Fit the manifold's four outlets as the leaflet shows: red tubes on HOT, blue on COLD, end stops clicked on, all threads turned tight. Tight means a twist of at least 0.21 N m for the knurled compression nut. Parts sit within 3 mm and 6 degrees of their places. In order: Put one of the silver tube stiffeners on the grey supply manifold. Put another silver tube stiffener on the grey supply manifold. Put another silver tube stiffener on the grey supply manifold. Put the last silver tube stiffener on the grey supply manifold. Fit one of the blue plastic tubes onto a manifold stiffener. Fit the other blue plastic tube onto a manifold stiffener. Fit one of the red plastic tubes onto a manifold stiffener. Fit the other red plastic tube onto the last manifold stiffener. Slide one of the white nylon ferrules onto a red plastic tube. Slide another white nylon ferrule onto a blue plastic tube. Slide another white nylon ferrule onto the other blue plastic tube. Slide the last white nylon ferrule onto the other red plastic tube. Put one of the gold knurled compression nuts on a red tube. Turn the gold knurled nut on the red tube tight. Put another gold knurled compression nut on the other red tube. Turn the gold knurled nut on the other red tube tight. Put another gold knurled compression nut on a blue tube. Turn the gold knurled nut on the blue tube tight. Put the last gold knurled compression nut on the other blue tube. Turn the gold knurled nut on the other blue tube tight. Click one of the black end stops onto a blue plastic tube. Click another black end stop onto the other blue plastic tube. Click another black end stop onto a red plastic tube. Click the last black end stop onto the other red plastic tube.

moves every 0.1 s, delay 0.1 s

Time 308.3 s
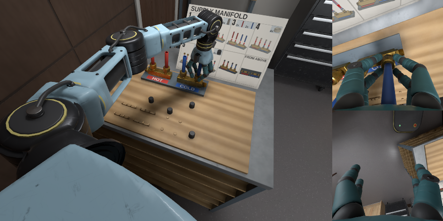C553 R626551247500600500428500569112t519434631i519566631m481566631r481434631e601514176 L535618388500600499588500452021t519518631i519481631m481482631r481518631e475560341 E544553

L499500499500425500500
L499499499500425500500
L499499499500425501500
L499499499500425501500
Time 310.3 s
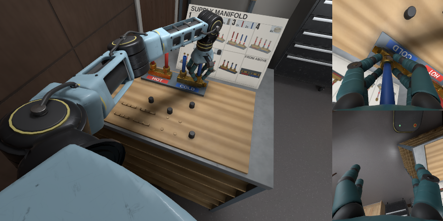C553 R626551247500600500428500569112t519434631i519566631m481566631r481434631e601514176 L535618388499600500403499475021t519518631i519481631m481482631r481518631e475563340 E544553

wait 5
L499499499
hold
hold
Lt500495500i500505500m500505500r500495500
hold
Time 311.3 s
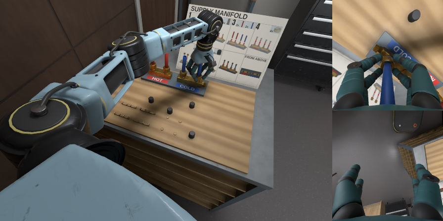C553 R626551247500600500428500569112t519434631i519566631m481566631r481434631e601514176 L535618388499600500405499469019t519517631i519482631m481483631r481517631e476563340 E544553

Lt500495500i500505500m500505500r500495500
L499499499t500495500i500505500m500505500r500495500
Lt500499500i500501500m500505500r500495500
L499499499500504500500m500505500r500495500
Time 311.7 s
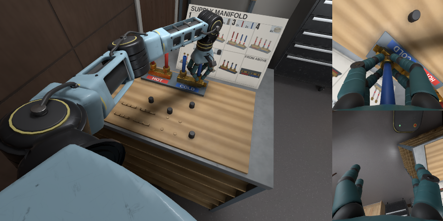C553 R626551247500600500428500569112t519434631i519566631m481566631r481434631e601514176 L535618388499600500405499469011t519513632i519486632m481488632r481512631e476563340 E544553

L499499499500523500500m500506500r500500499
L499499499500546500500i500500499m500507499r500501499
L499500499500563500500t500498499i500503499m500503498r500497499
L499500498500572500500t500494498i500510497m500506497r500490497
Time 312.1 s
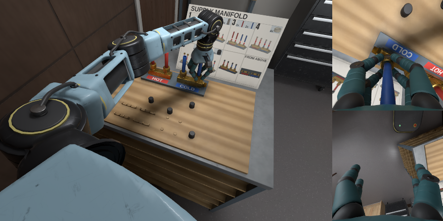C553 R626551247500600500428500569112t519434631i519566631m481566631r481434631e601514176 L535618388499600500400499497012t519513631i519485632m481491632r481512631e476562340 E544553

L499499498500575499500t500491496i500515494m500511494r500485494
L499499498499576499500t500490496i500517493m500514494r500485494
L498499498499576500500m500514494r500488495
L498498498500576500500i500517493m500513494
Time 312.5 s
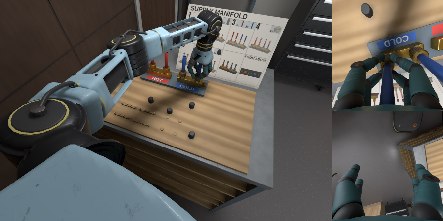C553 R626551246500600500428500569112t519434631i519566631m481566631r481434631e601514176 L535619388500600499436500577008t519511630i519487631m481493631r481506630e475562340 E544553

L498498498500576500500m500512494r500490495
L497499498500576500500i500516493
L497499499500576500500
L497499499500576499500
